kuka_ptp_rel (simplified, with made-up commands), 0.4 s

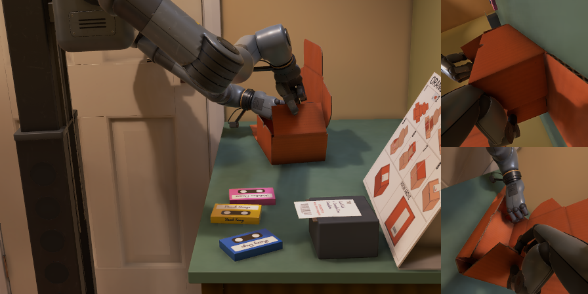R joints 44 30 -69 104 34 -59 -3, 510 60 130, 28 -20 -94, 22 97 -14, 0, tips 15 30 109, 24 45 107, 6 45 63, -14 42 57. L joints -3 53 -42 101 60 18 -94, 546 252 68, 95 12 -29, -15 98 -10, 0, tips 15 -37 108, 24 -50 108, 6 -45 64, -14 -43 56. Torso joints 770. Base. Camera 243 -1475 544, 4 95 -31, 100 -6 -4

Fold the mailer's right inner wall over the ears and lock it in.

R: PTP_REL {A1 2.40, A2 -4.36, A3 -1.29, A4 -3.55, A5 -0.07, A6 -3.09, A7 0.99}
R: SET_thumb({thumb_x 0.7, thumb_y 1.3, thumb_z -0.7})
R: SET_index({index_x 0.1, index_y -1.7, index_z -1.4})
L: PTP_REL {A1 -0.10, A2 -0.08, A3 0.15, A4 0.12, A5 0.04, A6 -0.17, A7 -0.18}
